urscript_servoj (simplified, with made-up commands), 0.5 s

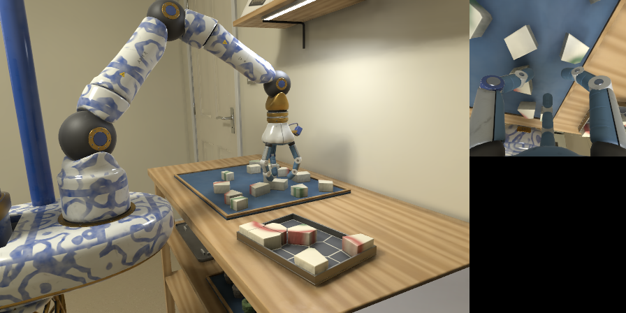R joints -24 35 -29 96 19 54 92, 543 27 71, -1 0 -100, -23 -97 1, 48, tips 0 -32 146, 28 16 147, -28 16 147. Torso joints 528. Base. Camera 61 -760 310, 40 90 -19, 91 -41 -4
servoj([-0.4215, 0.6094, -0.4975, 1.6794, 0.3374, 0.9480, 1.6011])
rq_move(168)
set_thumb([0.000, -0.032, 0.146])
set_index([0.028, 0.016, 0.147])
set_middle([-0.028, 0.016, 0.147])
set_torso([0.528])
set_base([0.000, 0.000, 0.0000])

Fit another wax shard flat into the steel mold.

servoj([-0.4882, 0.7312, -0.4914, 1.5046, 0.3756, 0.9989, 1.7968])
rq_move(169)
set_base([0.000, 0.000, 0.0001])
